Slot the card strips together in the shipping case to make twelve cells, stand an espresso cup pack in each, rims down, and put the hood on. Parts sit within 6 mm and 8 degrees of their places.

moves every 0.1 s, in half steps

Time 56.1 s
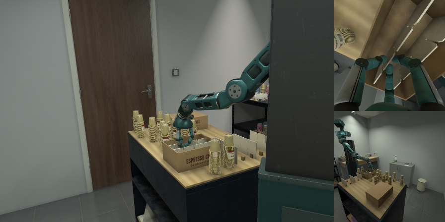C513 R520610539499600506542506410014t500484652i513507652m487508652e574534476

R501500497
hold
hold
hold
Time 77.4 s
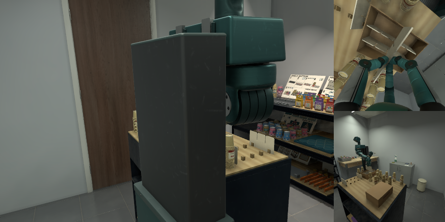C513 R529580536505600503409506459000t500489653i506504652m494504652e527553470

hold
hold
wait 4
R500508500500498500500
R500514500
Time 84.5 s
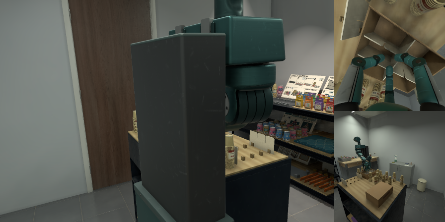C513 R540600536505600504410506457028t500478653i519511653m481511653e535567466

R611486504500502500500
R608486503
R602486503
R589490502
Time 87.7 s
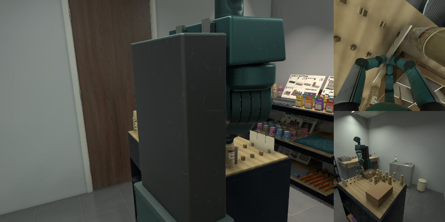C513 R574610537506600503409506459005t500485652i504502652m489506651e553572465

Rt500505500i499499500m503498501
Rt500499500i502501501
Rm504498500
Rm505497500
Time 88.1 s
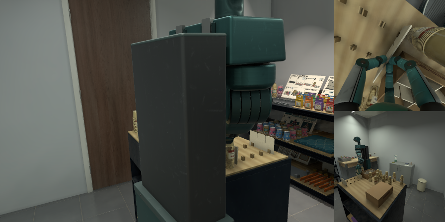C513 R574610537506600503409506459005t500484652i506503652m491505653e553572465

Rm505497500
Rm505497500
Rt500505498i493496496m507496495
Rt500502501i497498500m503498499
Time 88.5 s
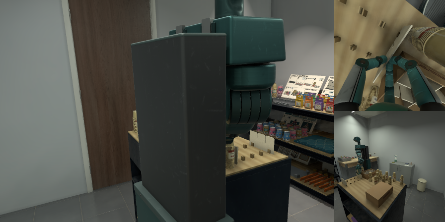C513 R574610537506600503409506459003t500486652i506504653m494504653e553572465

Rt500502501
Rt500503498i494496496m509495495
Rt500508495i487493491m515491490
Rt500512493i483490487m519489486
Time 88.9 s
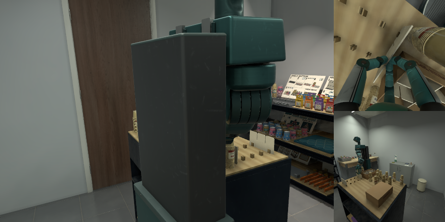C513 R574610537506600503409506459001t500487651i506503653m494503653e553572465

Rt500510494m518489487
Rt500510495
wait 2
R502482499
R500460500
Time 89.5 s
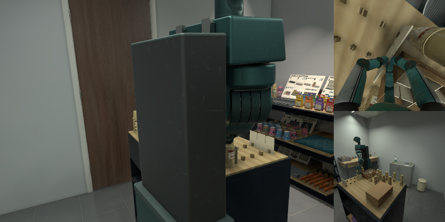C513 R574609537506600502409506459000t500488651i506503652m494503653e553572465

R491436509504500498500
R480422513506500499500
R468414516508498499500
R458412514510498498500
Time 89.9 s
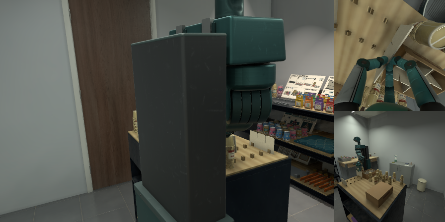C513 R570594540506600506409508459000t500488651i506503652m494503653e551566469

R444422512508498499500
R429436507
R419464505499500503500
R414486503493500503500
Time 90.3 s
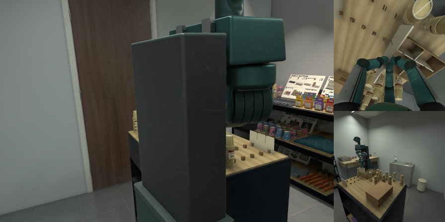C513 R556581542506599510410510458000t500488651i506503652m494503653e542558471

R423496503490502502500
R437494506489502500500
R460498504
R480504500496500502500
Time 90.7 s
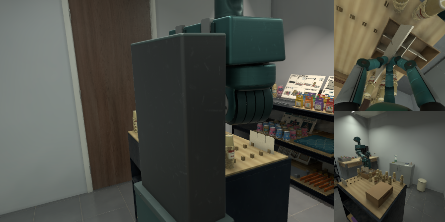C513 R543580542506600503409507459000t500488651i506503652m494503653e535549473

R495506498498500501500
R500502500
hold
hold
hold
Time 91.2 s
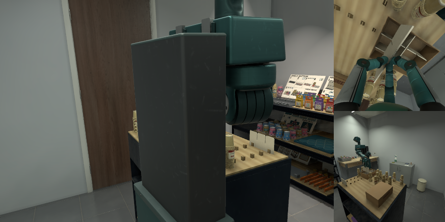C513 R542581542506600503409506459000t500488651i506503652m494503653e535549473

hold
hold
R503506501497498508500
R503512501493498514500
R504512500491498515500
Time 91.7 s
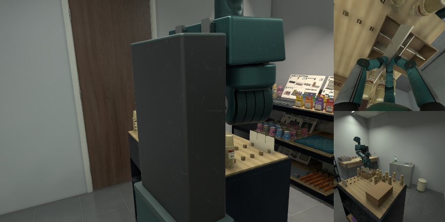C513 R543582542499600499409499458000t500488651i506503652m494503653e537548474

R503508501493498514500
R502504499495498509500
hold
hold
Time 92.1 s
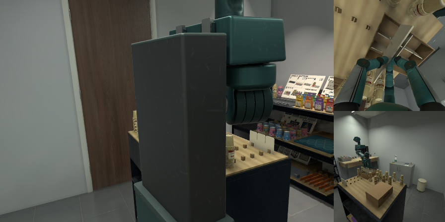C513 R543583542494600496410493457000t500488651i506503652m494503653e539545475

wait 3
R500500500
hold
hold
R502500499506502504500
R504502498511502506500
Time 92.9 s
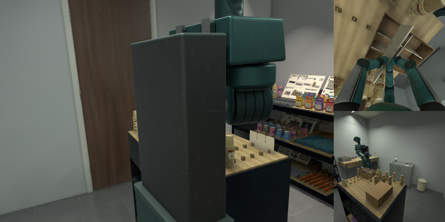C513 R543583542494600498410493457000t500488651i506503652m494503653e539547474

R503508497509500505500
R501512497
R503512497
R502510495
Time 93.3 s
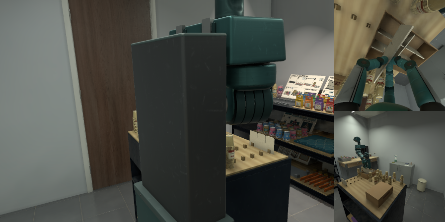C513 R543585542491600502410493457000t500488651i506503652m494503653e540553473

R502510495
R501512497
R501516502
R498522505497500497500
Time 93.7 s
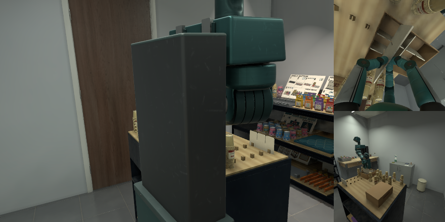C513 R543588541491600502410493457000t500488651i506503652m494503653e540555472

R496532506494500496500
R496540506492500497500
R497546503
R499548503
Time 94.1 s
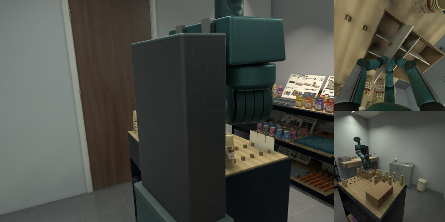C513 R543596542493600497410493457000t500488651i506503652m494503653e539552473

R500552500
R500548500
R500536500
R500524500
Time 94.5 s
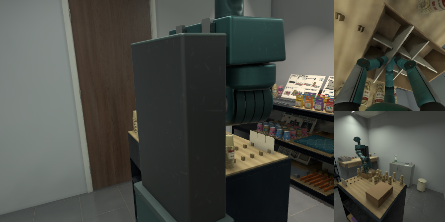C513 R543605543493600497410493457000t500488651i506503652m494503653e539556472

R500516500
R500512500
R500508500
hold
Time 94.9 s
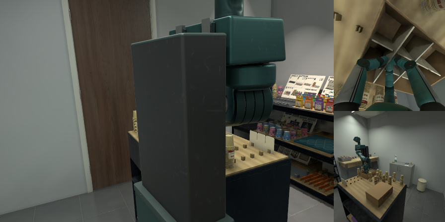C513 R543608543493600497410493457000t500488651i506503652m494503653e539557471

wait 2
Rt500505498i491495495m510494495
Rt500501500i499500500m501500500
Rt500499500i501500500m499500500
Rt500499499i501501499m499501499
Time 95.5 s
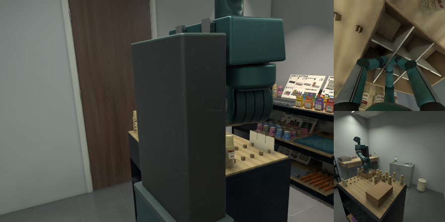C513 R543608543493600498410493457003t500487652i507504653m493504654e539557471

Rt500498499i502501499m499501499
Rm499501499
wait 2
Rt500502500
Rt500503500
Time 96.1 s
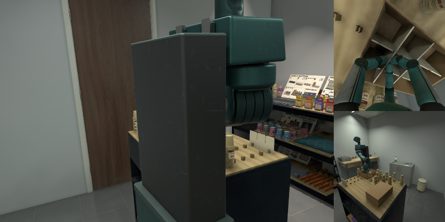C513 R543608543493600497410493457006t500486651i509505652m492505652e539557471

Rt500504500
hold
hold
Rt500500499i502501500m498501500
hold
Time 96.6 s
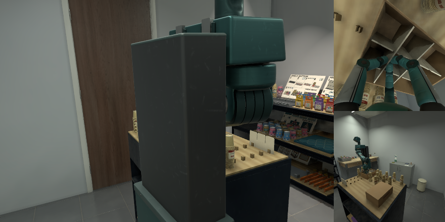C513 R543608543493600498410493457006t500488651i509505652m491505653e539557471

Rm498501500
hold
hold
hold
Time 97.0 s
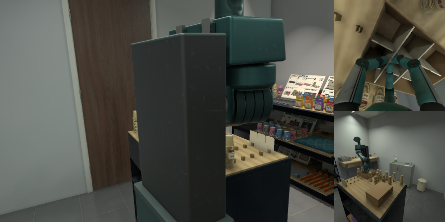C513 R543608543493600497410493457008t500487650i511506652m489506653e539557471

hold
hold
Rt500496501i505503500m495503500
hold
Rt500496501
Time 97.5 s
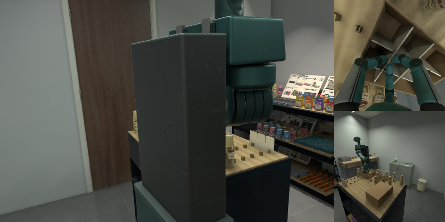C513 R543608543493600497410493457016t500484651i514508652m486508652e539557471

Rt500497501
hold
hold
R500494500t500499500i502501500m498501500
R500488500i503502500m497502500
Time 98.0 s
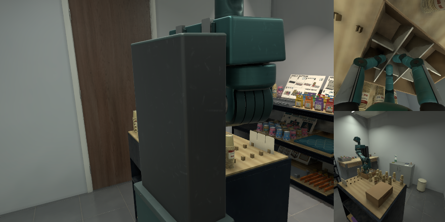C513 R543608543493600497410493457019t500482652i515509652m485509652e539557471

R500484500i502501500m498501500
R500484500
R500486500
R500488500
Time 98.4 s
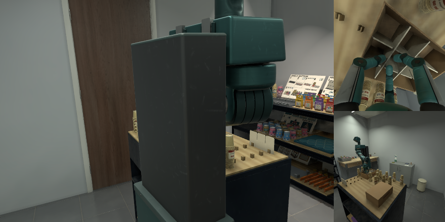C513 R543605543493600498410493457022t500481652i517510652m483510652e539556472

R500492500
hold
hold
hold
R500482500t500497500i502501500m498501500
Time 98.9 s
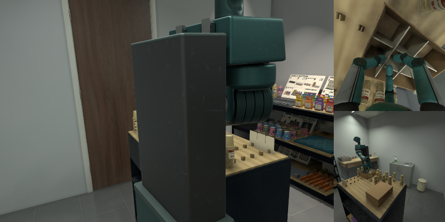C513 R543604543493600497410493457023t500481652i517510652m483510652e539555472

R502462499
R502438499
R501428497
R500426500
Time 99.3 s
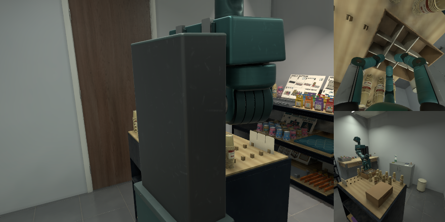C513 R543593543493600498410493457027t500478652i519511652m481511652e539551473

R500438500
R500454500
R500468500
R500484500
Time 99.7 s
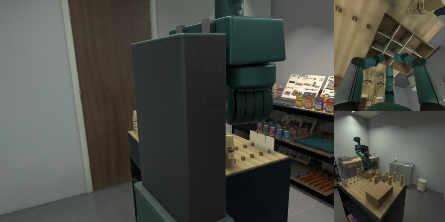C513 R543582543493600498410493457027t500478652i519511652m481511652e539545475

hold
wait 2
B500500495
B500500482
R502500499 B500500463
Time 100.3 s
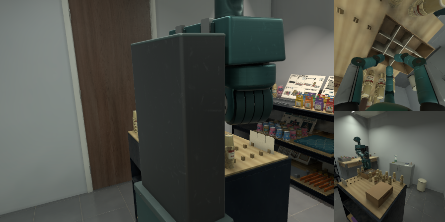C513 R545582543494600498409493458027t500478652i519511652m481511652e541545475

R505500498500502500500 B500500447
B500500438
B500500439
B500500447
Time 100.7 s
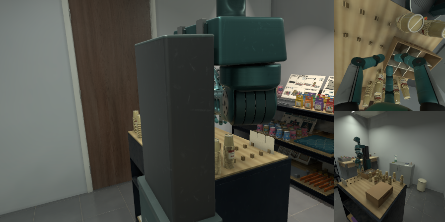C513 R572582538493600499404493475027t500478652i519511652m481511652e556545472

B500500462
B500500481
R496500502 B505500497
B516500507
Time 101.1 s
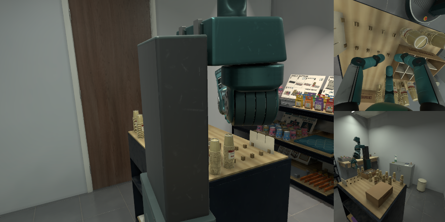C513 R583582535493600499402493482027t500478652i519511652m481511652e563545470

B530500512
B542501517
B553501521
R503502503 B560501523
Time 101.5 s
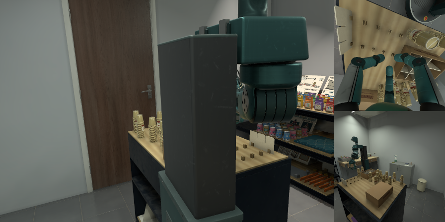C513 R591582542493600499403493477027t500478652i519511652m481511652e574545476

B565501523
R498500501 B566502525
B564502524
B559501521
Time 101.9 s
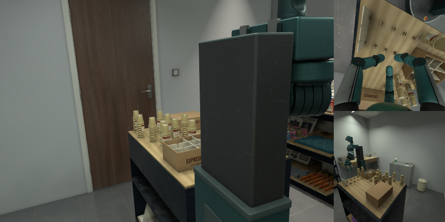C513 R606582554493600498405493470027t500478652i519511652m481511652e593544487

B550501517
R499498498 B540501515
B528501511
B514500504
